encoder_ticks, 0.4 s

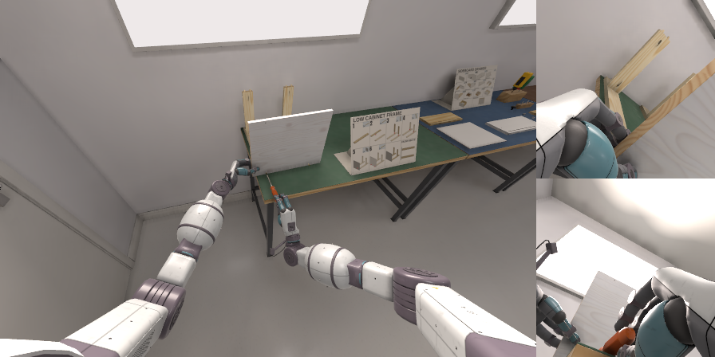R joints 43 24 -87 66 78 81 -24, 684 -24 816, 94 33 -3, 7 -11 99, 10, tips 16 41 151, 34 74 154, 8 69 153. L joints 32 11 -14 69 76 -19 19, 862 96 861, 44 -87 -24, -89 -45 0, 12, tips 21 -42 152, 33 -74 155, 9 -75 154. Torso joints 555. Base. Head 2 46. Camera 127 3 1536, 70 3 -72, 4 -100 0
2539,2320,1060,2797,2939,2974,1778,10,16,41,151,34,74,154,8,69,153,2410,2177,1888,2832,2916,1835,2263,12,21,-42,152,33,-74,155,9,-75,154,555,0,0,2048,2072,2571

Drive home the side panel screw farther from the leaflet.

2526,2305,1083,2793,2966,2984,1815,0,25,66,143,31,62,150,8,59,149,2408,2177,1888,2835,2913,1834,2265,0,24,-66,143,31,-57,148,8,-59,146,555,0,0,2048,2072,2571
